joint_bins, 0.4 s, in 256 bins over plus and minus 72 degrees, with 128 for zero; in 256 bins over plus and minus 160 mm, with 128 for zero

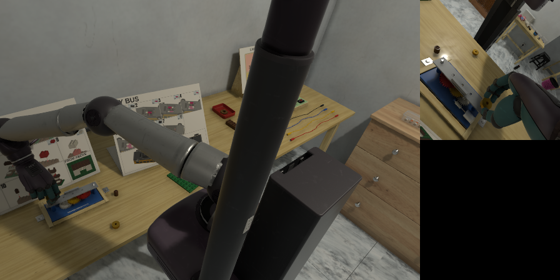R joints -22 85 24 32 -13 101 -160, 537 281 846, 0 0 -100, -97 -25 0, 18, tips 15 31 124, 23 65 125, 6 63 125, -10 43 56, -22 41 51. Torso joints 750. Base. Camera -192 380 1621, 53 -59 -61, -66 -74 14

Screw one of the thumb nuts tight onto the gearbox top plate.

128 129 128 127 128 128 128 7 128 128 128 128 128 128 128 128 128 128 128 128 128 128 128 128 128 128 128
